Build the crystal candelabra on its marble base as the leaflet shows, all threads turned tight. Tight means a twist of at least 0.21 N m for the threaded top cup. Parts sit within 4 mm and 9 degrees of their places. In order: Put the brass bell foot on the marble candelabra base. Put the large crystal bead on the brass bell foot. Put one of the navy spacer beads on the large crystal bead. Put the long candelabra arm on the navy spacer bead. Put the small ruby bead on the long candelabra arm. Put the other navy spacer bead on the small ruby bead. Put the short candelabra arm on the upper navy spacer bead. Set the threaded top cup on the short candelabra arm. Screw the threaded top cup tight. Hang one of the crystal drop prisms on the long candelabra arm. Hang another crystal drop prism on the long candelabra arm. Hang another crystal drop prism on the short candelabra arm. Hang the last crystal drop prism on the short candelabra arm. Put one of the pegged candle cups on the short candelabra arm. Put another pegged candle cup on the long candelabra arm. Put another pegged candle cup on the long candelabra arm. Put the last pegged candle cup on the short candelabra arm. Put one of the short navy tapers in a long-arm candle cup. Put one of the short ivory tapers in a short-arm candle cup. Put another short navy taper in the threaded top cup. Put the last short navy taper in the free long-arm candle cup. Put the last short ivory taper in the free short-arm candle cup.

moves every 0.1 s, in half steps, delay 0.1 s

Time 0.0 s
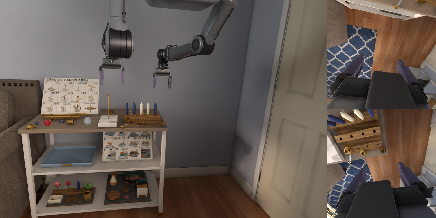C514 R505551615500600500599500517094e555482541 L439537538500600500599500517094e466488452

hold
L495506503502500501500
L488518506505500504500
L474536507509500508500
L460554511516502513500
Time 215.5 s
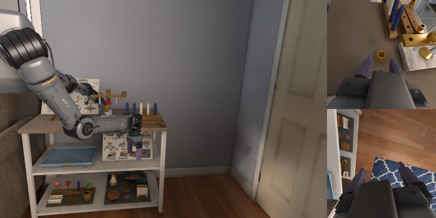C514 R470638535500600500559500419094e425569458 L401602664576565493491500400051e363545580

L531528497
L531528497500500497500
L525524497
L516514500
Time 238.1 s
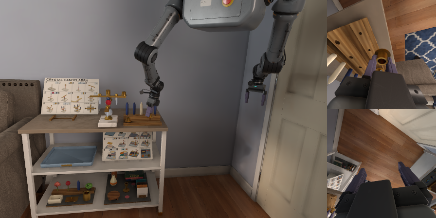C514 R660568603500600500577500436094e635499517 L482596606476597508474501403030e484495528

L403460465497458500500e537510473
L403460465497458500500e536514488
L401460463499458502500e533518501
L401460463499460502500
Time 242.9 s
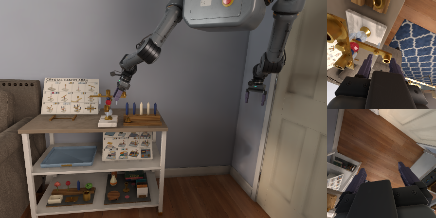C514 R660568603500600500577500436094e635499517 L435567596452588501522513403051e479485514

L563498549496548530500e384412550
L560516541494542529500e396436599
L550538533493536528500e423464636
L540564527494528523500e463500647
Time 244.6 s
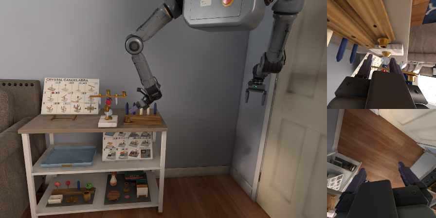C514 R660568603500600500577500436094e635499517 L456592612428564527465500406051e467486556

Le534532452
Le539532452
Le543532453
Le549532452
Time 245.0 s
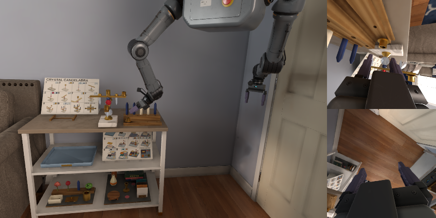C514 R660568603500600500577500436094e635499517 L456592612428564527465500406051e472491548

Le553532453
Le558530457
Le566528461
Le570528464
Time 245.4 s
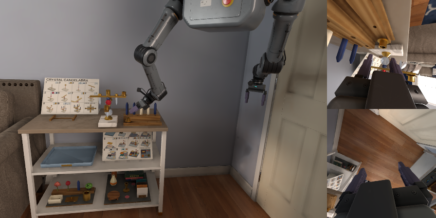C514 R660568603500600500577500436094e635499517 L456592612428564526465500406051e484498538

L500500500e567524472
Le544514484
hold
hold
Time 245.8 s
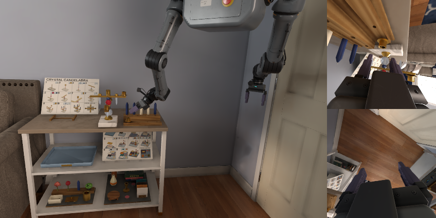C514 R660568603500600500577500436094e635499517 L456592612428564527465500406051e498503532

hold
hold
L497510500
L493520502
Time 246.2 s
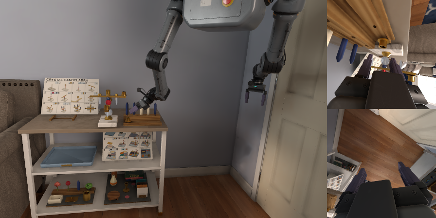C514 R660568603500600500577500436094e635499517 L456592612428564527465500406051e497503532

L488534506
L482544509
L475544508498500499500
L471538510
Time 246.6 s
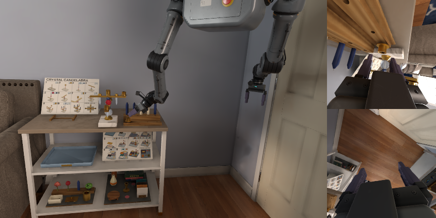C514 R660568603500600500577500436094e635499517 L453601613428564527465500406051e499506539

L473528511
L478520508
L486512504
L492506501
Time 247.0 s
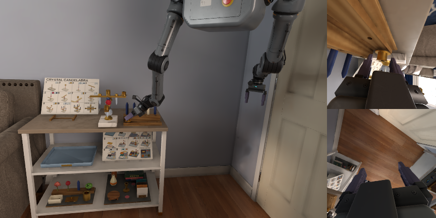C514 R660568603500600500577500436094e635499517 L448606615428564526465500406051e499506544

L497504500
hold
L502500501
hold
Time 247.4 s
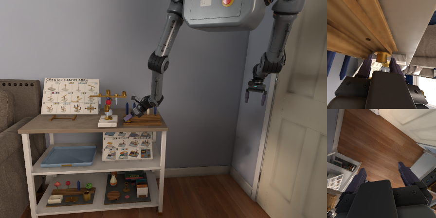C514 R660568603500600500577500436094e635499517 L447607615428564526465500406051e499506545

L500500500500500500466
hold
hold
hold
hold
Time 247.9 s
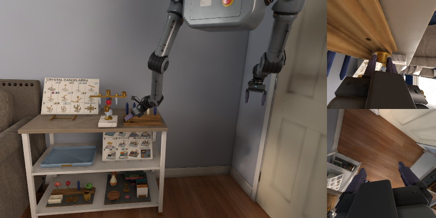C514 R660568603500600500577500436094e635499517 L447607615428564526465500406030e499506545

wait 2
L500494500
L500486500
L500470500
L498454499
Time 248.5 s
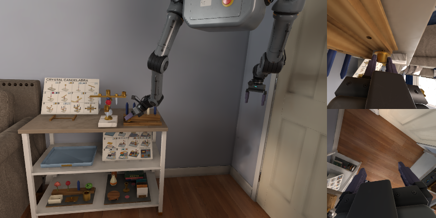C514 R660568603500600500577500436094e635499517 L447605615428564526465500406030e498506542

L498434499
L500414500e475478449
L499398502e472474449
L499390502e465470454
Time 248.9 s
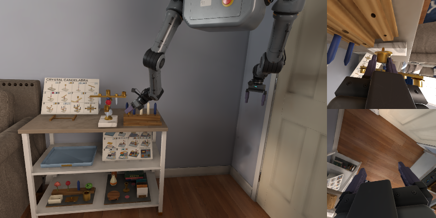C514 R660568603500600500577500436094e635499517 L447589615428565526465500406030e491500531

L497386500
L494386501500498500500
L484392500500494500500
L470400499500488497500
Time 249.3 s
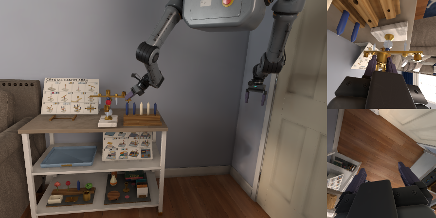C514 R660568603500600500577500436094e635499517 L446564615428565526466500406030e483493524

L446418497501480496500e477486502
L424438498499472494500e489498514
L406458495499466494500e495510532
L393474495498460496500e496516549
